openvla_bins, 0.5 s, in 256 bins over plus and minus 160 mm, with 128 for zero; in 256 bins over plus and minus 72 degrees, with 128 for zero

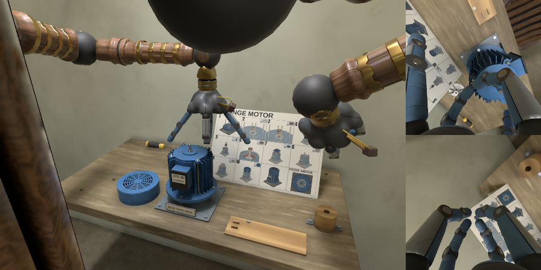R 364 6 685, 55 27 79, -83 8 55, 19, tips 0 -19 179, 19 0 178, 0 19 178, -20 0 178. L 18 21 848, 2 92 39, -11 39 -91, 4, tips 0 12 162, 131 0 170, 0 -12 162, -131 0 169. Base. Camera 569, -2 -92 -39

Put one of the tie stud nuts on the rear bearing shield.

128 128 128 128 128 128 25 128 128 128 128 128 128 128 128 128 128 128 128 127 142 136 128 128 128 0 128 128 128 128 128 128 128 128 128 128 128 128 128 128 128
